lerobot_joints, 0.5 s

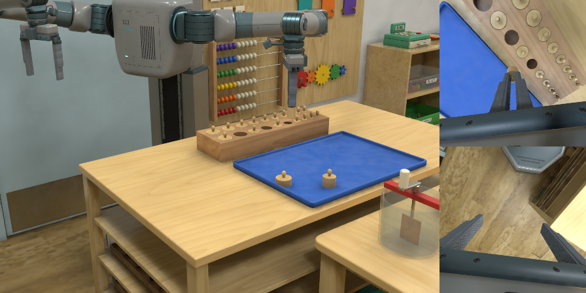R joints 104 32 -85 114 -74 96 -97, 510 -109 1017, 0 0 -100, 0 100 0, 128. L joints 91 133 -83 129 -86 96 -62, 136 633 920, 1 1 -100, -85 -53 -1, 11. Torso joints 623. Base. Camera 1788 1304 1432, -81 -47 -35, -49 87 -1
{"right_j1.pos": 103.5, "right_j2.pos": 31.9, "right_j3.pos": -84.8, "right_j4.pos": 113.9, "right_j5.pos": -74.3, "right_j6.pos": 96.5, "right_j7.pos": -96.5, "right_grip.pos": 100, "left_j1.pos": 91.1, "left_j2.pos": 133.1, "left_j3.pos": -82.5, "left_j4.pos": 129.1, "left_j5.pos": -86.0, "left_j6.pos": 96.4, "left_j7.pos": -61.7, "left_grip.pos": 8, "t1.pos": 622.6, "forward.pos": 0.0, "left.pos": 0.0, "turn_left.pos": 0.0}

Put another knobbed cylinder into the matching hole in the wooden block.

{"right_j1.pos": 103.3, "right_j2.pos": 31.8, "right_j3.pos": -84.5, "right_j4.pos": 113.8, "right_j5.pos": -74.4, "right_j6.pos": 96.7, "right_j7.pos": -96.5, "right_grip.pos": 100, "left_j1.pos": 92.1, "left_j2.pos": 141.0, "left_j3.pos": -83.5, "left_j4.pos": 134.7, "left_j5.pos": -85.7, "left_j6.pos": 96.5, "left_j7.pos": -63.9, "left_grip.pos": 0, "t1.pos": 622.6, "forward.pos": 0.0, "left.pos": 0.0, "turn_left.pos": 0.0}
